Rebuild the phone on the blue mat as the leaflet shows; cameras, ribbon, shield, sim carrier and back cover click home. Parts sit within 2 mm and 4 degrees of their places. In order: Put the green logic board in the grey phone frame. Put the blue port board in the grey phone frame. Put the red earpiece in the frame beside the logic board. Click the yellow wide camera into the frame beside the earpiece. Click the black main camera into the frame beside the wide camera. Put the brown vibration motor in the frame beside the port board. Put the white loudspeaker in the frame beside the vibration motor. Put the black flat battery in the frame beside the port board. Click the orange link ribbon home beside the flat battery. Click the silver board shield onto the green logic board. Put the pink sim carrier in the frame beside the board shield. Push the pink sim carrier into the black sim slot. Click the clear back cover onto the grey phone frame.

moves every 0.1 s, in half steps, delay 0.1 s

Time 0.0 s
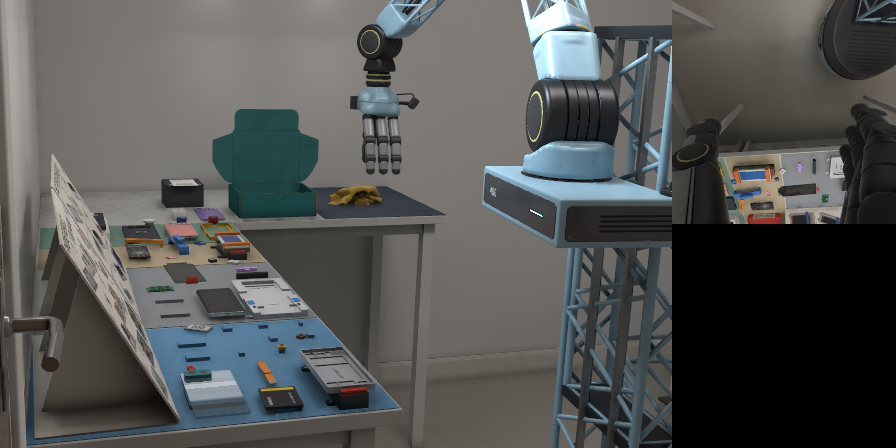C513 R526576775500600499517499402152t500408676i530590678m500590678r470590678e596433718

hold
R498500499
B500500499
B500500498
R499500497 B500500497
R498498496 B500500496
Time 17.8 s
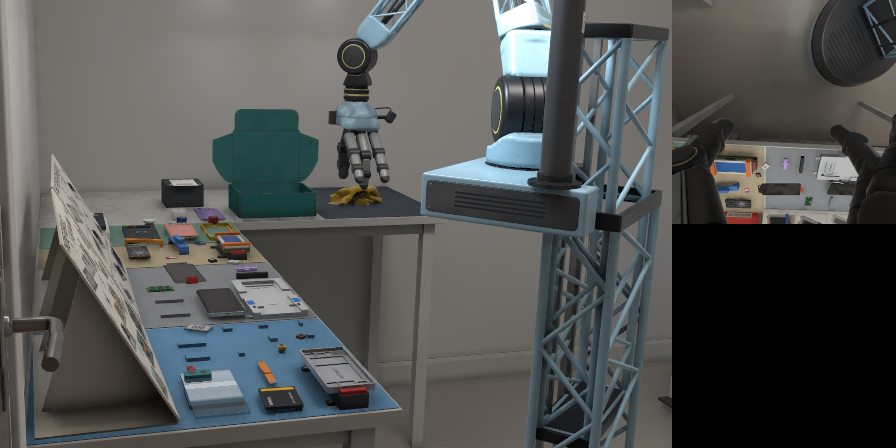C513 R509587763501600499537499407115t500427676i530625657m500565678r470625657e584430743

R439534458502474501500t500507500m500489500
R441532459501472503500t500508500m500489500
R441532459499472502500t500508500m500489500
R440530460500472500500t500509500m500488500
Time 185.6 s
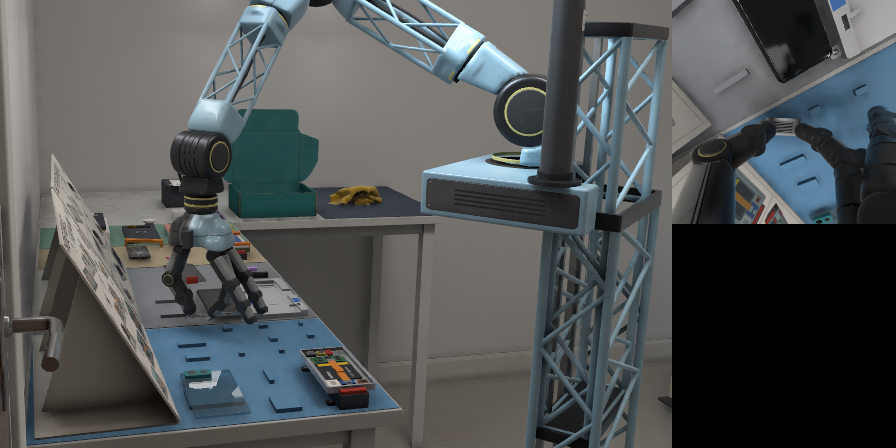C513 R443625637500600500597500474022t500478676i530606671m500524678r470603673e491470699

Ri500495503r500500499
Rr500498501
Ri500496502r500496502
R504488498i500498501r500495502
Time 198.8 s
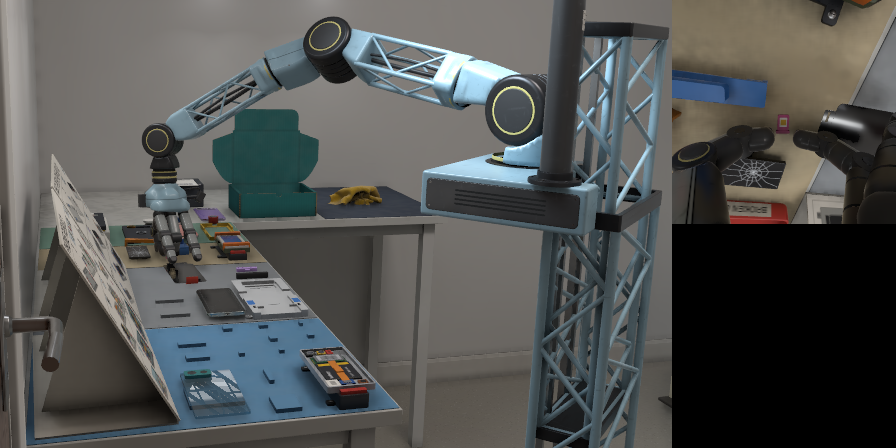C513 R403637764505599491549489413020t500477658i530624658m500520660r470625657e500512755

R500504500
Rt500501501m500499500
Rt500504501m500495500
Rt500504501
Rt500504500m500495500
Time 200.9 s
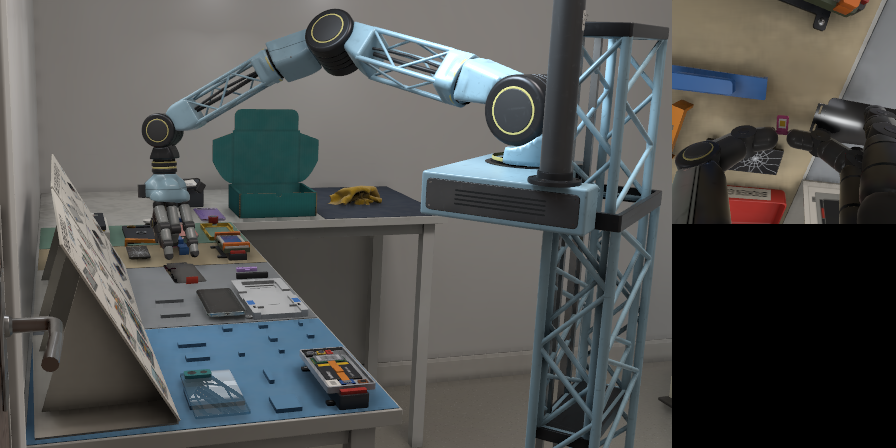C513 R403630764505599491549490413009t500481658i530605672m500513660r470598675e501507755

Rt500509494i500497501
hold
R501488498i500496502
R504468493500502500500i500495503r500499500
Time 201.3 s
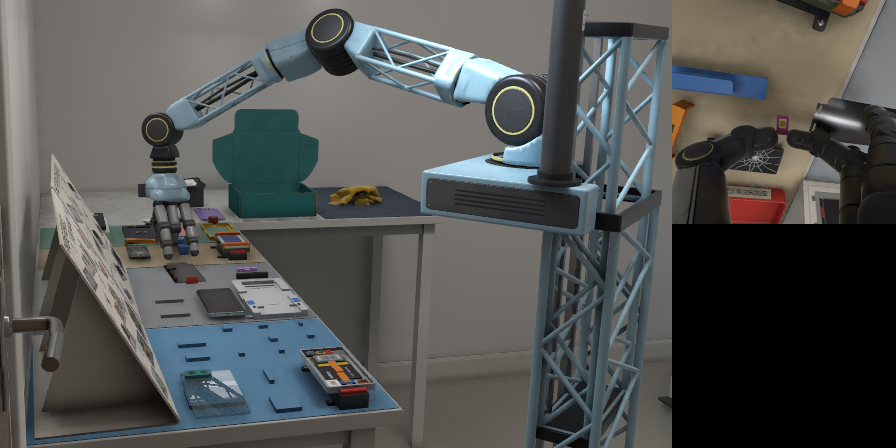C513 R403630764505599491549489413009t500481658i530602673m500513660r470595676e501506755

R513446482502508501500
R526434464502516501500
R543438442500524500500
R561452420500532500500e539400488
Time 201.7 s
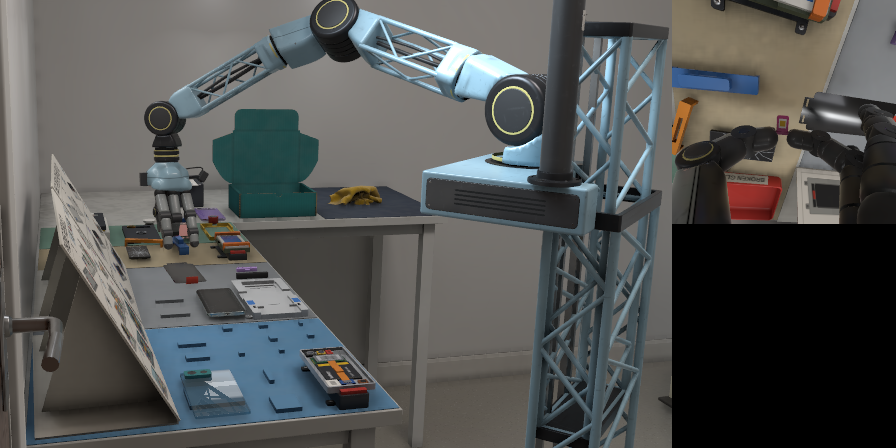C513 R407620759504600492542491410009t500481658i530598676m500513660r470594676e506492754

R574472404500536500500
R580488398500540500500
R579498400500542500500
R579500403499544502500
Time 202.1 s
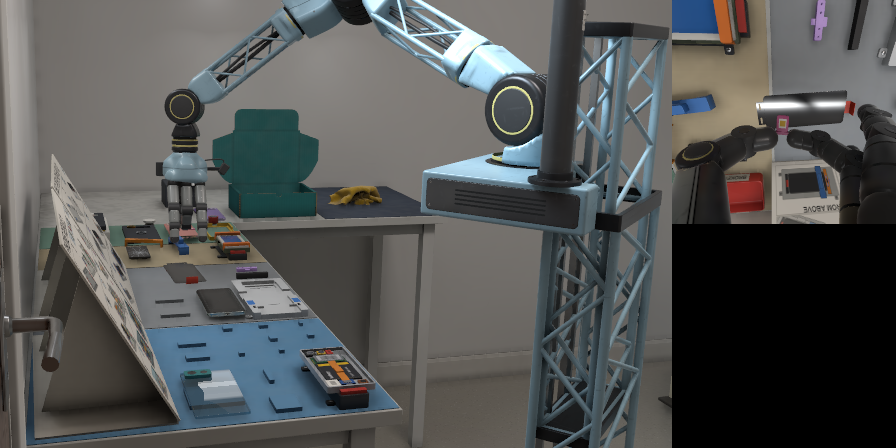C513 R423615738500600492514492401009t500481658i530598676m500513660r470594676e513472747

R579500407499546502500
R579498407500548500500
R576500408500550500500
R576500408500550500500
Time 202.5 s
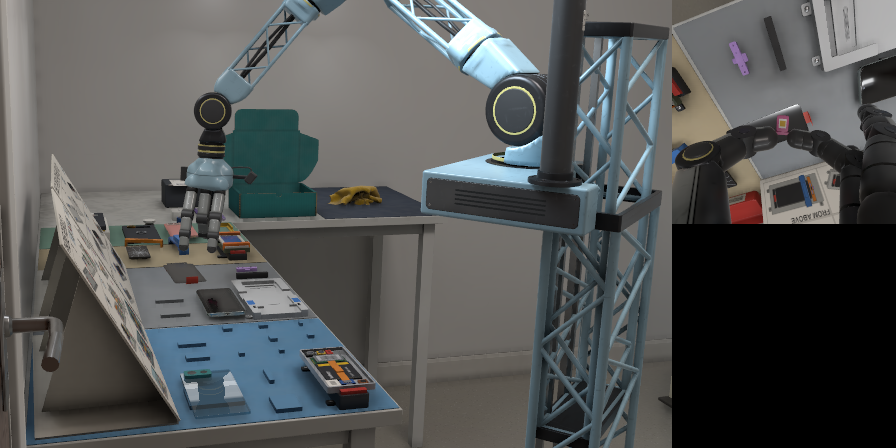C513 R437615722497600494485493401009t500481658i530598676m500513660r470594676e515457733

R577500411500550500500
R576500412501550498500i500500499m500488494
R574500416501550498500
R572500419501550498500i500499500
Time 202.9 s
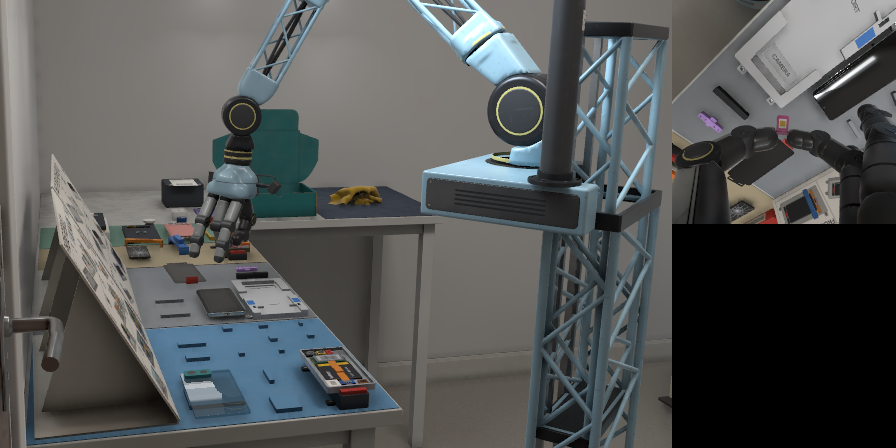C513 R452615704494600496451494413009t500481658i530597676m500513660r470594676e516445714

R569500425501548498500i500498501
R564500426501546498500
R559500430503544499500
R560500433503544499500
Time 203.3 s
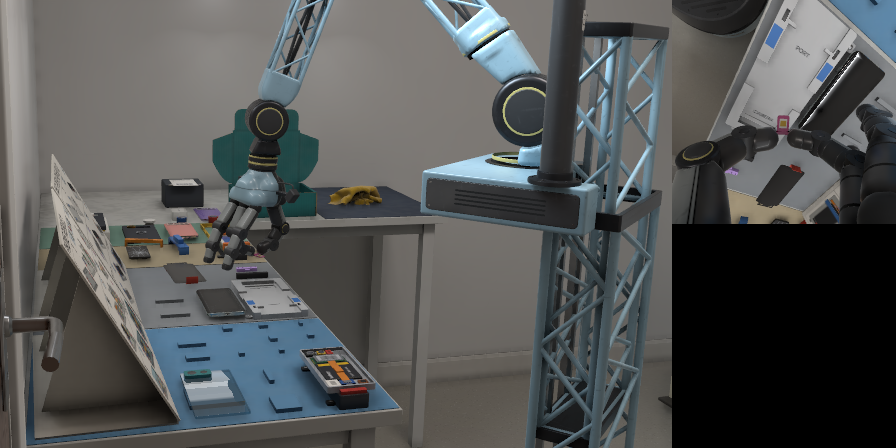C513 R466615689494600499425495434009t500481658i530595676m500514661r470594676e517439694

R560500433501544498500
R561500431502544497500e513484422
R564500426502548497500e516486424
R568500422502550497500e517488422
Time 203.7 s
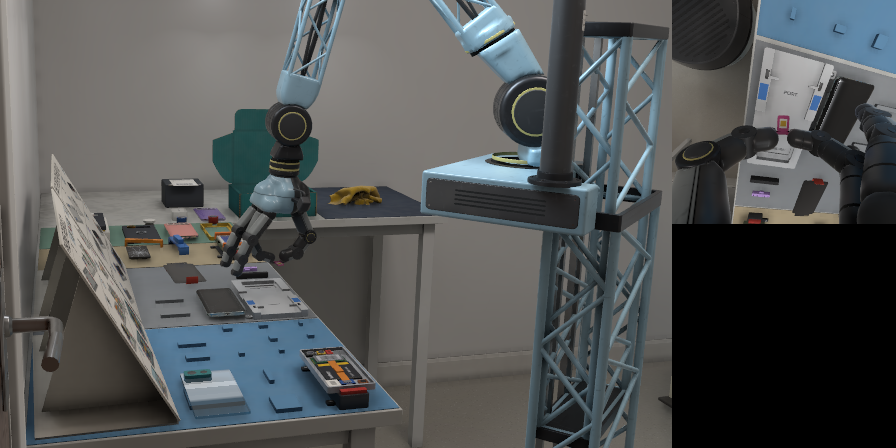C513 R478615676495600503408496460009t500481658i530595676m500514661r470594676e519436676

R572500419501552498500e520488421
R571500421501552498500e523490425
R568500422499550497500e524492426
R567500421500550496500e527494425
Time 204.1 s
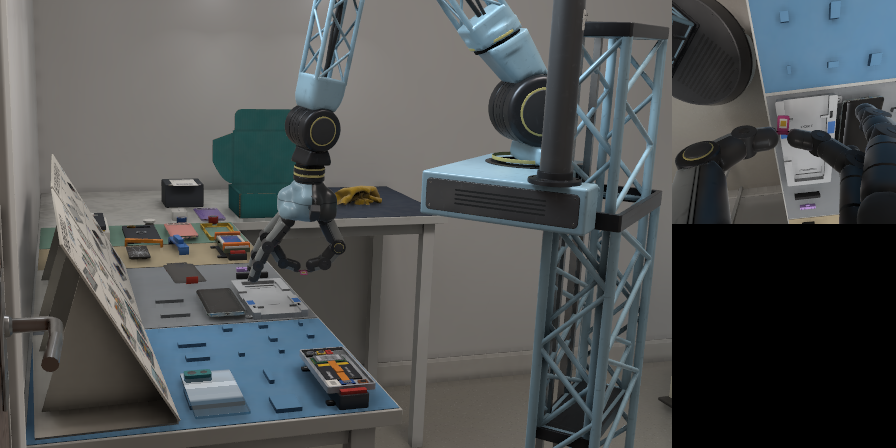C513 R494615658497600505400497499009t500481658i530595676m500514661r470594676e524434661

R569500420500550496500e531496423
R572502415499552497500e535496423
R573500413499552497500e538496427
R573500410499552497500e540498431
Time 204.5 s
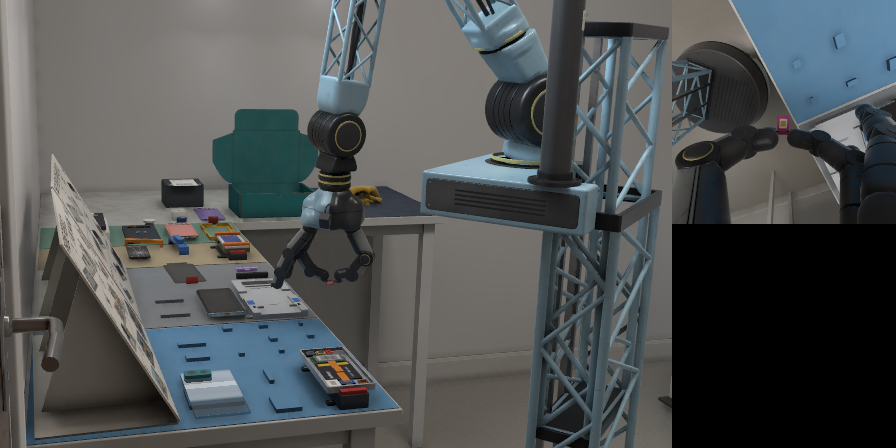C513 R508615642501600506406499535009t500481658i530595676m500514661r470594676e531433644

R574500411499552497500e542498436
R574502409499550497500
R573500406499548497500
R572500403498546496500
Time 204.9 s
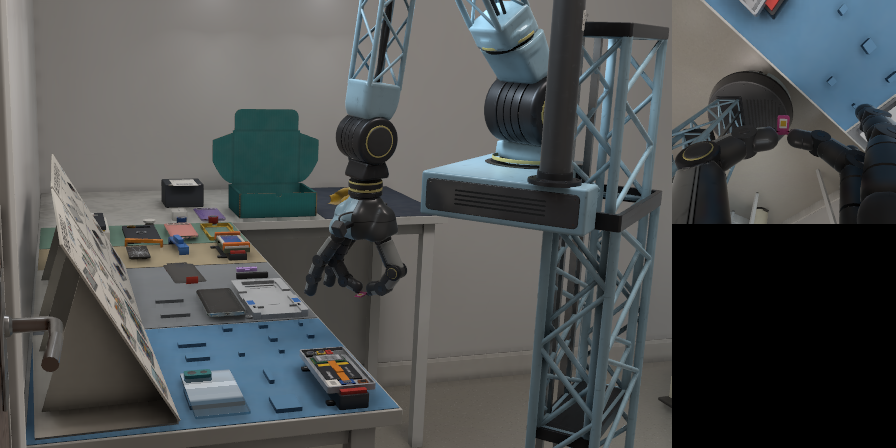C513 R521615626504600506422499562009t500481658i530595676m500514661r470594676e541433630

R573500401498546496500
R568500403498544496500
R527508409497542498500
R477516424497540498500
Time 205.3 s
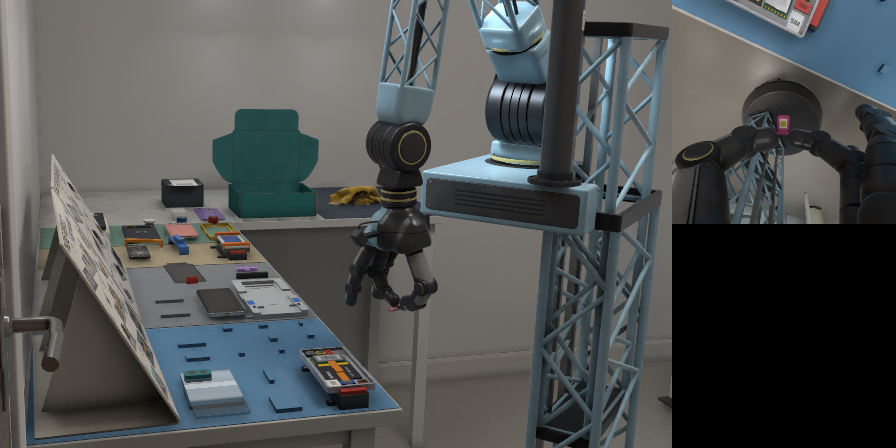C513 R535616604507600503449501586009t500481658i530595676m500514661r470594676e550434619

R434532455497534498500
R421546484498528499500
R433554503498522499500
R451554504498516499500
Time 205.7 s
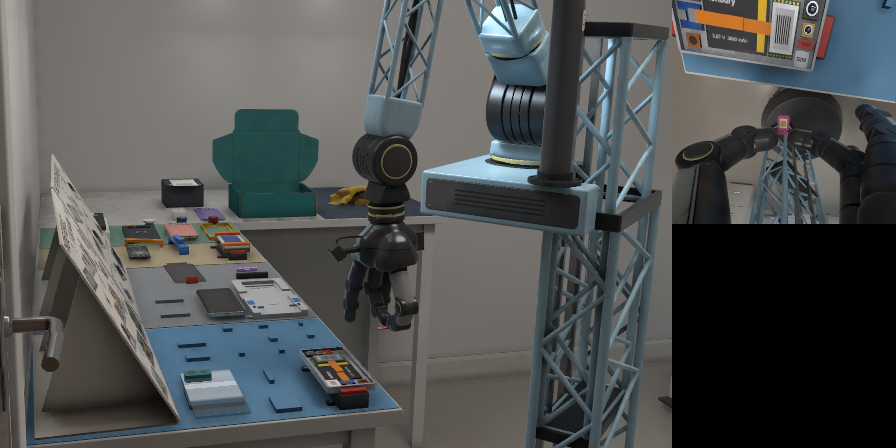C513 R522624599508600501468502595009t500481658i530595676m500514661r470594676e539442614

R471546502497510501500
R487536502
R496520502
hold
